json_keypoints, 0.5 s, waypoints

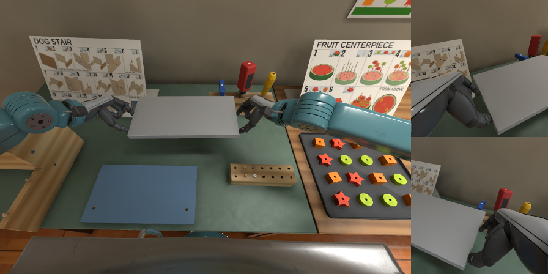R 476 -102 952, 0 54 -84, 100 -1 -1, 35, tips 8 14 124, 12 85 125, 6 43 71. L 469 251 954, 2 -54 -84, -100 -4 0, 31, tips 11 -17 124, 13 -82 125, 6 -44 68. Base. Camera 133 1 1369, 56 1 -83, 2 -100 0
{"right": {"points": [475.9, -166.8, 1053.2, 448.0, -101.8, 952.4, 503.4, -102.4, 951.8], "thumb": [8.4, 13.7, 123.8], "index": [12.3, 84.8, 125.2], "middle": [5.9, 43.4, 71.4]}, "left": {"points": [467.6, 315.1, 1055.2, 444.1, 249.6, 954.2, 494.8, 251.5, 953.9], "thumb": [10.8, -17.3, 124.1], "index": [12.7, -82.4, 124.9], "middle": [6.4, -43.9, 67.6]}, "base": [0.0, 0.0, 0.000]}

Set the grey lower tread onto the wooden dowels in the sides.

{"right": {"points": [473.7, -155.5, 1060.4, 442.6, -88.6, 961.5, 499.7, -86.9, 961.2], "thumb": [15.5, 10.9, 124.6], "index": [15.3, 82.4, 125.8], "middle": [5.9, 43.5, 71.7]}, "left": {"points": [466.7, 304.8, 1060.9, 438.7, 237.0, 961.8, 495.4, 237.1, 961.9], "thumb": [15.4, -11.0, 124.1], "index": [15.5, -82.4, 125.1], "middle": [6.3, -43.8, 70.5]}, "base": [-0.1, 0.0, 0.000]}
